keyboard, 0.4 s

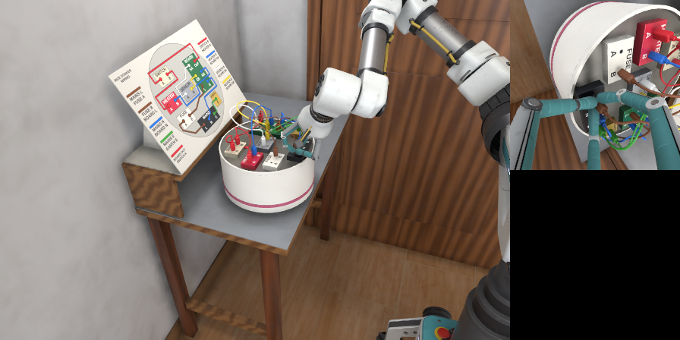R 72 630 889, -23 84 50, -39 -55 74, 2, tips 0 -3 195, 9 4 198, -9 3 198. Base. Camera 1553, -4 61 79, 100 7 0

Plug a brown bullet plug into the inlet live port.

> a2 r2 w1 z3 thumb 0 -13 5 index 32 14 14 middle -31 13 14
